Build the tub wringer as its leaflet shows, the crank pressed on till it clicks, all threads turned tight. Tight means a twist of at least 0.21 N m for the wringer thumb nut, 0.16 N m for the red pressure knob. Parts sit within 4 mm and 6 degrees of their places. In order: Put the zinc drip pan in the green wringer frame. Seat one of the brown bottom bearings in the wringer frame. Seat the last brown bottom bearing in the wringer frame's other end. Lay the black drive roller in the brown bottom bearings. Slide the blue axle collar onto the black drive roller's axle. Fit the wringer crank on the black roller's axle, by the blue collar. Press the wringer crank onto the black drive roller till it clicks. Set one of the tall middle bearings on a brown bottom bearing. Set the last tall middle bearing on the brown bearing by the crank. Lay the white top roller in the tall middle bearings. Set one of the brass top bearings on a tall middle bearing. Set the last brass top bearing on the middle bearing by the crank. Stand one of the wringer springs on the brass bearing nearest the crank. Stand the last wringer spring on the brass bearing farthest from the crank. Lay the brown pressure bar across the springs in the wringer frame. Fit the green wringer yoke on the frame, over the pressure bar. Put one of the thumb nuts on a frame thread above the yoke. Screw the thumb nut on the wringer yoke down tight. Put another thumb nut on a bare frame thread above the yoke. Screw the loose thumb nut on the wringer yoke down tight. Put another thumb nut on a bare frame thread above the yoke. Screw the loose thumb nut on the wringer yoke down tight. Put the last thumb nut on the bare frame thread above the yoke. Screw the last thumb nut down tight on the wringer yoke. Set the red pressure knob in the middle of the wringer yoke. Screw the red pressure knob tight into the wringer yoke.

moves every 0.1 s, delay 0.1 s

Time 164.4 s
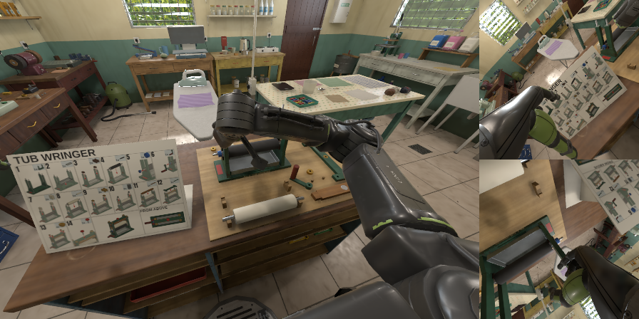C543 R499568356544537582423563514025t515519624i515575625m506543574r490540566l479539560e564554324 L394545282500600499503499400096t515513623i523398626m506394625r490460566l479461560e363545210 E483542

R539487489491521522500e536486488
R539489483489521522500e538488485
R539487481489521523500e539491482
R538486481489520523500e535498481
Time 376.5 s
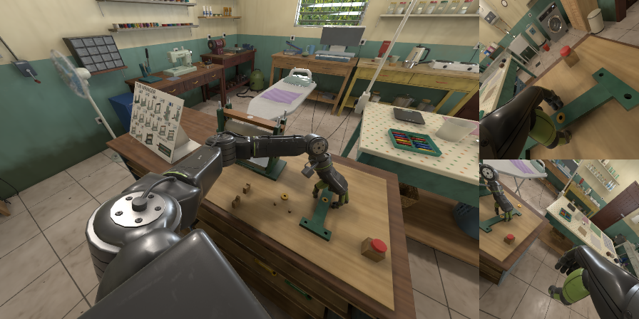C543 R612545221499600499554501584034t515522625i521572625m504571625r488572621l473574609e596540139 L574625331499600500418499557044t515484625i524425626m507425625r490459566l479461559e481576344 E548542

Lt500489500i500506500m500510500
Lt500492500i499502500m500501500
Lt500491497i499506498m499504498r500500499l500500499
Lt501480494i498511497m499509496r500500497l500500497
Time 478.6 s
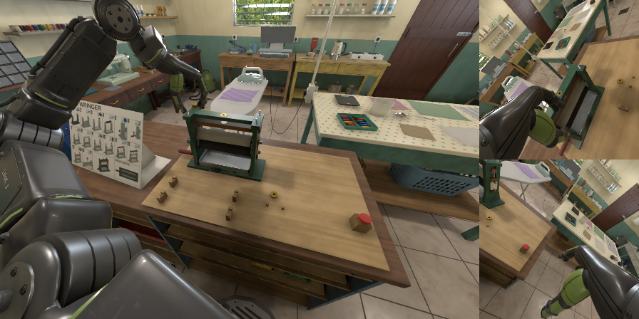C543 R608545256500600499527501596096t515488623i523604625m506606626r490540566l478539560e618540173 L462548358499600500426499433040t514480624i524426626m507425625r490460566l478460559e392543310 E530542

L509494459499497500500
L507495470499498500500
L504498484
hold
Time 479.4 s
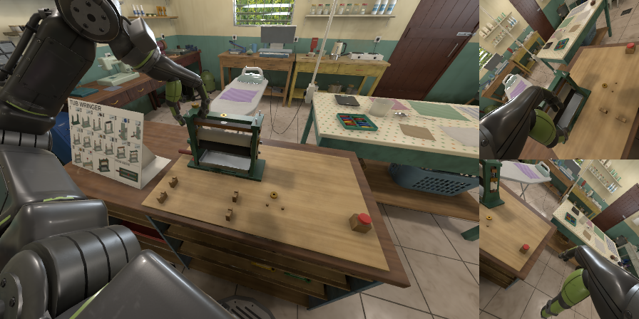C543 R608545256500600499527501596096t515488623i523604625m506606626r490540566l478539560e618540173 L466546340500600499429499430040t514480624i524426626m507425625r490460566l478460559e390542308 E530542

hold
L500500500
hold
L500499500
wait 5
B500501503
B500502512
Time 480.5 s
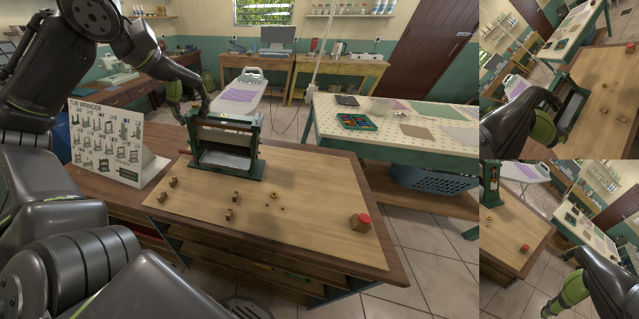C543 R608545256500600499527501596096t515488623i523604625m506606626r490540566l478539560e618540173 L466546340500600499429499430040t514480624i524426626m507425625r490460566l478460559e390542308 E530542

B500503523
B500504535
B501505545
B501506554
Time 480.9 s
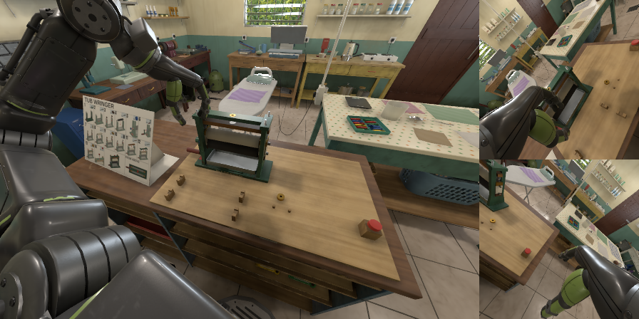C543 R608545256500600499527501596096t515488623i523604625m506606626r490540566l478539560e618540173 L466546340499600499429499430040t514480624i524426626m507425625r490460566l478460559e389542308 E530542

B501507562
B500508570
B500508575
B500509577
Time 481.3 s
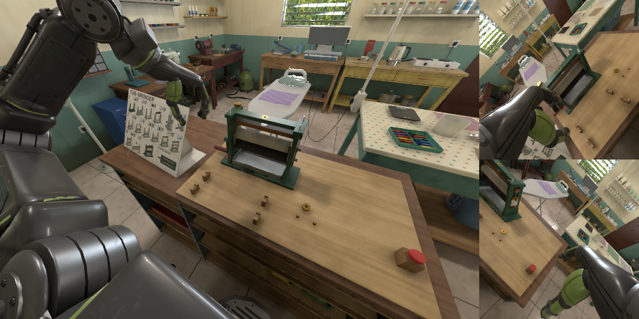C543 R608545256500600499527501596096t515488623i523604625m506606626r490540566l478539560e618540173 L466546340499600499429499430040t514480624i524426626m507425625r490460566l478460559e389542308 E530542

B501509579
B501509578
B501509577
B500509573
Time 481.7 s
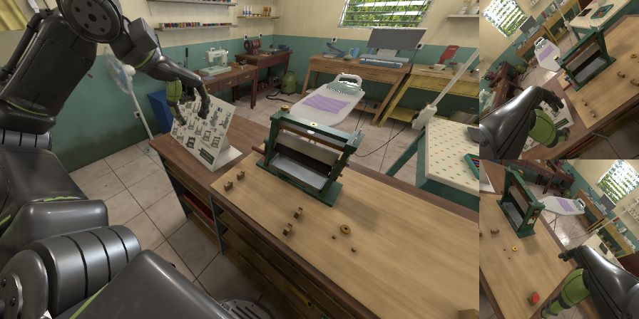C543 R608545256500600499527501596096t515488623i523604625m506606626r490540566l478539560e618540173 L466546340500600499429499430040t514480624i524426626m507425625r490460566l478460559e390542308 E530542

B500508568
B500507561
B501506552
B501504542
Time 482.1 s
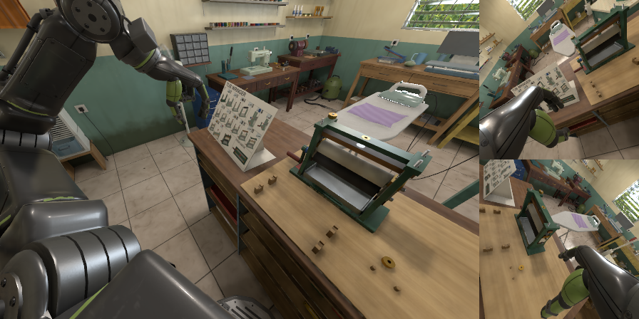C543 R608545256500600499527501596096t515488623i523604625m506606626r490540566l478539560e618540173 L466546340500600499429499430040t514480624i524426626m507425625r490460566l478460559e390542308 E530542

B500503532
B500502520
B500501509
hold
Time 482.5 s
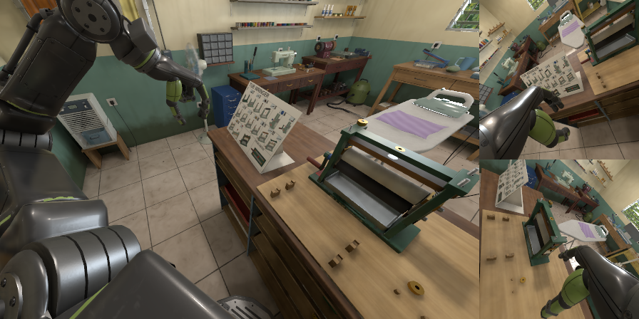C543 R608545256500600499527501596096t515488623i523604625m506606626r490540566l478539560e618540173 L466546340500600499429499430040t514480624i524426626m507425625r490460566l478460559e390542308 E530542

hold
hold
hold
hold
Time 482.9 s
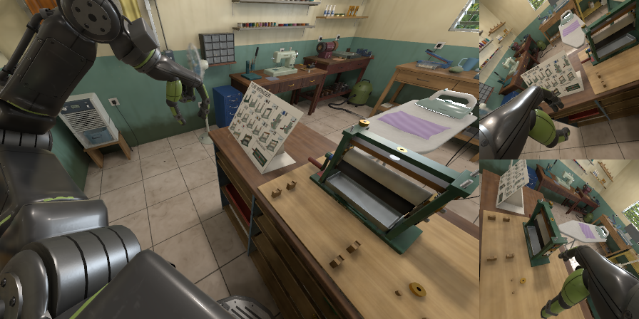C543 R608545256500600499527501596096t515488623i523604625m506606626r490540566l478539560e618540173 L466546340500600499429499430040t514480624i524426626m507425625r490460566l478460559e390542308 E530542

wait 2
E496500
E478500
E448500
E413500
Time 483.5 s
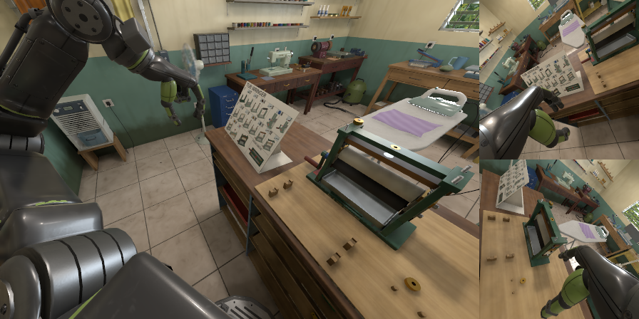C543 R607545261500600499522501597096t515488623i523604625m506606626r490540566l478539560e620540179 L461546338500600499432499426040t514480624i524426626m507425625r490460566l478460559e386542303 E528542

E385500
E368500
E366500
E380500
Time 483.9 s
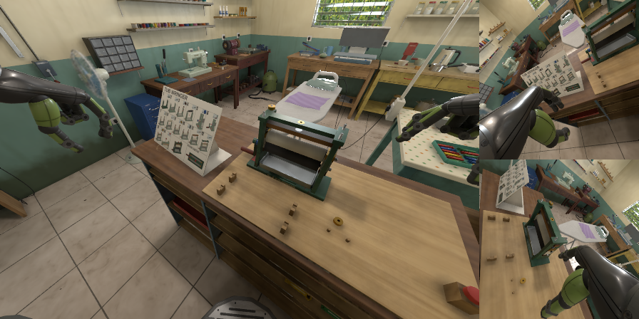C543 R578545309500600499475501597096t515488623i523604625m506606626r490540566l478539560e628540242 L413546310500600499474499403040t514480624i524426626m507425625r490460566l478460559e363542243 E500542

E408500
E444500
hold
hold
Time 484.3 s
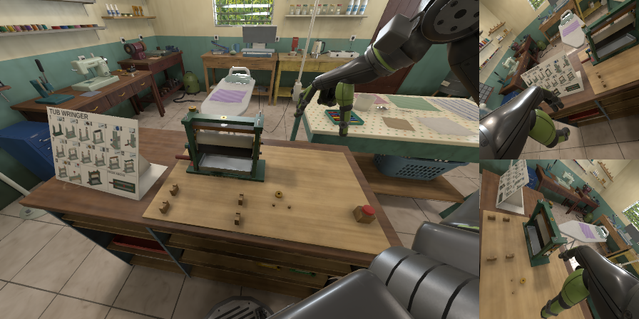C543 R542545334501600499440501580096t515488623i523604625m506606626r490540566l478539560e613540291 L388546273501600499512499401040t514480624i524426626m507425625r490460566l478460559e366542193 E478542

hold
hold
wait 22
R499507509500498500500t500511502i500495501m500495500
R498517520500495500500t500517502i500488501m500489500
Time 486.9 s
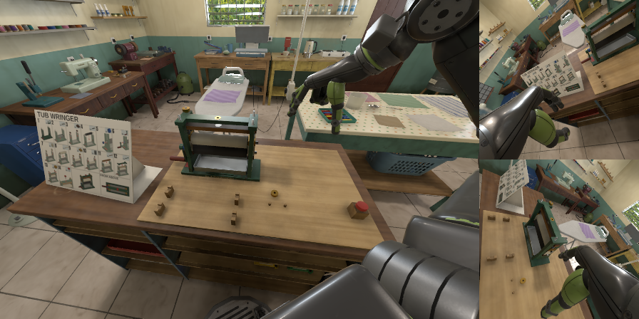C543 R540545334501600499439501579096t515488623i523604625m506606626r490540566l478539560e611540293 L387546271501600499514499401040t514480624i524426626m507425625r490460566l478460559e367542190 E477542

R498527531500492500500t500515501i501490500m500489500
R497533538500490500500t500510500m500489500
R497536542500489500500t500509500i500494499m500488500
R496536543501489500500t500513500i500490500m500488500
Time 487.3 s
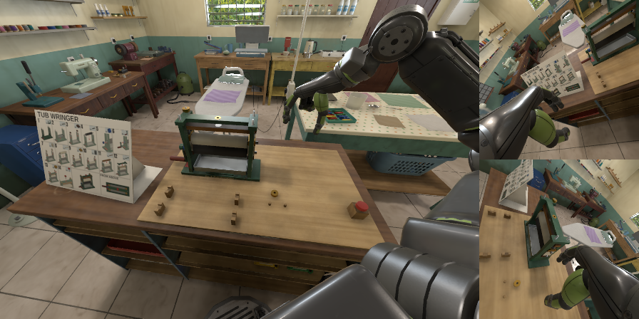C543 R539556347501600498431502572072t515505625i524592626m506594625r490540566l478539560e611543294 L387546271501600499514499401040t514480624i524426626m507425625r490460566l478460559e367542190 E477542

R496536543501489501500t500511500i500489500m500488500
R496536542501488501500t500508500i500489500m500489500
R496536542501488500500t500502500i500496500m500495500e484496519
R495536542501489500500t500502500i500495500m500496500
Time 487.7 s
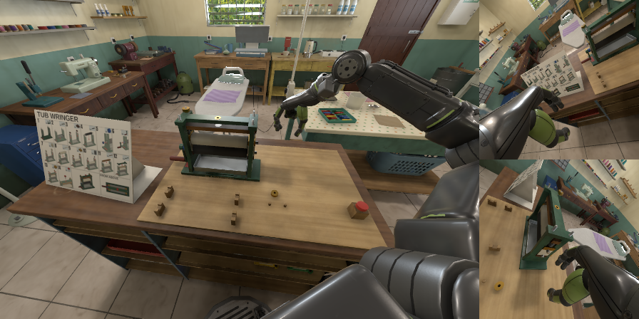C543 R537572365501600498419502559046t515518625i524579626m506578626r490540566l478539560e606543301 L387546271501600499514499401040t514480624i524426626m507425625r490460566l478460559e367542190 E477542

R493535542501489501500t500503499i500497499m500497499r500501499l501500499
R489537539501488501500t500500499i500499500m500499500r500501500
R480537534501488500500t500500499i500499500
R470536528501488500500t500499500
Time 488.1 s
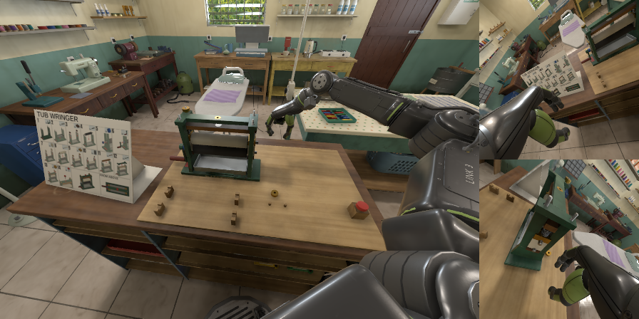C543 R534588383501600498410501544039t515520624i524575625m506574625r490540566l479539560e596543312 L387546271501600499514499401040t514480624i524426626m507425625r490460566l478460559e367542190 E477542

R461533520501488500500
R456532513501488500500
R454530510501489501500e454514521
R455529509501490501500
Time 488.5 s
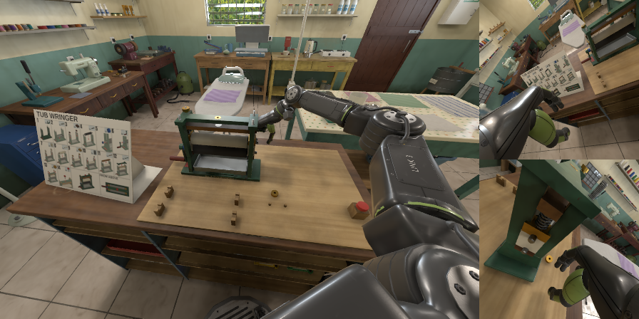C543 R519604392501600498404502527040t515519624i524575626m506575625r490541566l479539560e578549324 L387546270501600499514499401040t514480624i524426626m507425625r490460566l478460559e367542190 E477542

R463523507501491500500
R473518505500493500500
R487508502
hold
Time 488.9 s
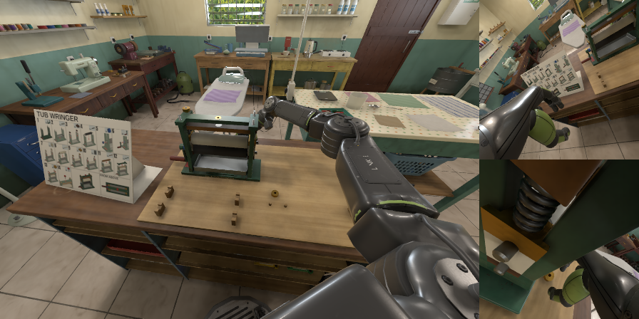C543 R503615396501600498401501514040t515519624i524574626m506575625r490541566l479539560e559556330 L387546270501600499514499401040t514480624i524426626m507425625r490460566l478460559e368542190 E477542

R501498499
hold
R501501499
R500508499
